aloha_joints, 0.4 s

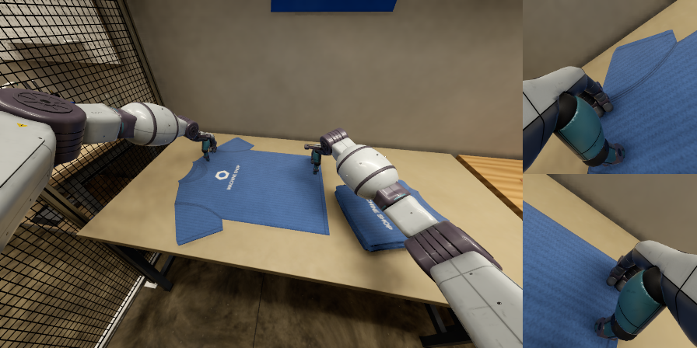R joints 83 22 -50 67 31 -66 34, 966 -138 21, 0 0 -100, 100 1 0, 62, tips 22 17 153, 30 99 154, 6 99 154. L joints -60 140 53 57 99 -26 21, 969 443 24, 0 0 -100, -100 -1 0, 62, tips 21 -17 153, 30 -99 155, 6 -99 154. Torso joints 440. Base. Head 10 42. Camera 217 15 602, 73 13 -67, 17 -98 0
[-1.052, 2.438, 0.920, 0.989, 1.727, -0.458, 0.369, 0.52, 0.021, -0.017, 0.153, 0.030, -0.099, 0.155, 0.006, -0.099, 0.154, 1.444, 0.386, -0.879, 1.178, 0.549, -1.152, 0.588, 0.52, 0.022, 0.017, 0.153, 0.030, 0.099, 0.154, 0.006, 0.099, 0.154, 0.440, 0.000, 0.000, 0.000, 0.176, 0.733]

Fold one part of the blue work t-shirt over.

[-1.067, 2.445, 0.926, 0.974, 1.735, -0.453, 0.358, 0.52, 0.022, -0.016, 0.153, 0.030, -0.099, 0.155, 0.006, -0.099, 0.155, 1.443, 0.382, -0.880, 1.169, 0.549, -1.148, 0.586, 0.52, 0.022, 0.017, 0.153, 0.030, 0.099, 0.155, 0.006, 0.099, 0.155, 0.440, 0.000, 0.000, 0.000, 0.176, 0.732]
